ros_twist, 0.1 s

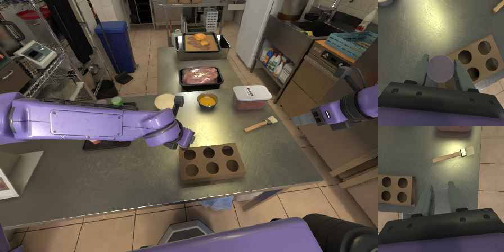R 367 -421 233, 49 9 -86, 17 -98 0, 30. L 419 -47 154, 42 -31 -85, -60 -80 0, 49. Base. Head -10 51. Camera 125 -14 576, 62 -10 -77, -17 -99 0

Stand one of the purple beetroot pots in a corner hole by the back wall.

right_twist: {linear: {x: 0.000, y: 0.000, z: 0.000}, angular: {x: 0.00, y: 0.00, z: 0.00}}
right_gripper: {position: 0.030}
left_twist: {linear: {x: -0.007, y: -0.009, z: -0.094}, angular: {x: -0.03, y: 0.00, z: -0.04}}
left_gripper: {position: 0.044}
cmd_vel: {linear: {x: 0.000, y: 0.000}, angular: {z: 0.00}}
head: {pan: 0.00, tilt: 0.00}
